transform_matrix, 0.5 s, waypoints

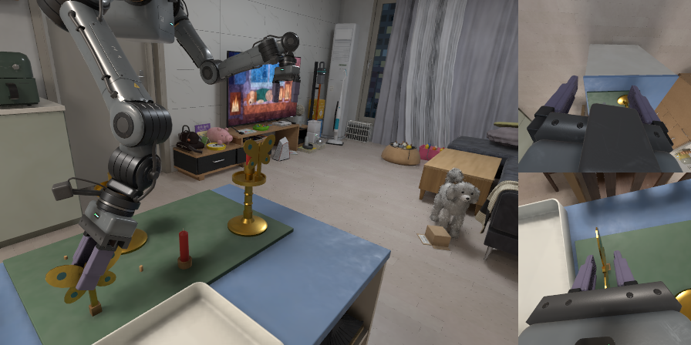R 108 -780 99, -38 -39 -84, -72 69 0, 34. L 536 -19 332, -2 -17 -98, 61 -78 12, 94. Base. Camera 379 -1208 456, 6 94 -34, 100 -4 5
right matrix: -0.581 -0.721 -0.377 0.108 -0.608 0.693 -0.388 -0.780 0.541 0.004 -0.841 0.099; gripper: 0.034
left matrix: 0.791 0.611 -0.024 0.536 0.599 -0.782 -0.172 -0.019 -0.124 0.122 -0.985 0.332; gripper: 0.094
base: 0.000 0.000 0.000

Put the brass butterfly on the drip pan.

right gripper: 0.000
